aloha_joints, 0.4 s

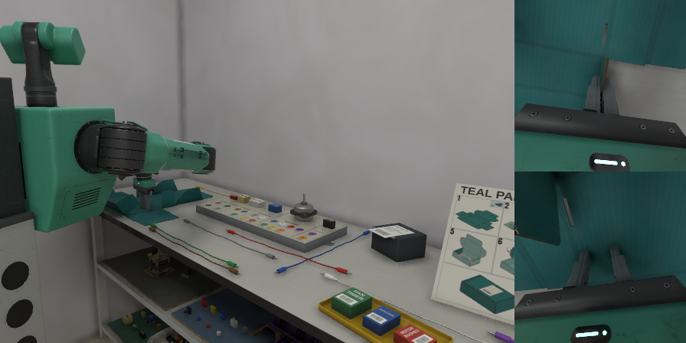R joints 79 0 -93 75 79 -84 98, 579 122 795, 0 0 -100, 39 92 0, 31. L joints 84 16 -96 33 91 -100 -5, 754 273 828, -30 13 -94, 39 92 0, 2. Torso joints 565. Base. Camera -639 -919 1254, 90 39 -19, 40 -92 1
[1.469, 0.272, -1.673, 0.581, 1.592, -1.750, -0.094, 0.02, 1.371, -0.001, -1.617, 1.301, 1.382, -1.471, 1.716, 0.29, 0.565, 0.000, 0.000, 0.000]

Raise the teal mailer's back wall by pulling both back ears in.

[1.504, 0.521, -1.662, 1.030, 1.587, -1.524, 0.110, 0.01, 1.397, 0.010, -1.596, 1.348, 1.400, -1.502, 1.747, 0.29, 0.563, 0.000, 0.000, 0.000]
